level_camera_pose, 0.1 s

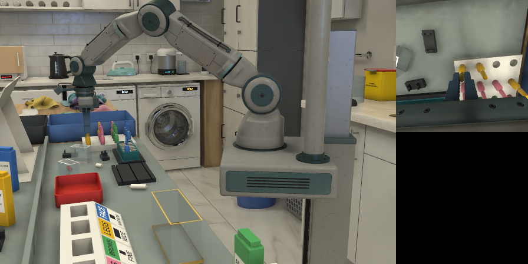R -394 303 1447, 1 100 1, -30 -1 96, 8. Base. Camera 381, 0 21 98, 100 1 0
R401576612501600501470499596008 B500500500

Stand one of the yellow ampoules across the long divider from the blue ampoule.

R401576612500600501470499596007
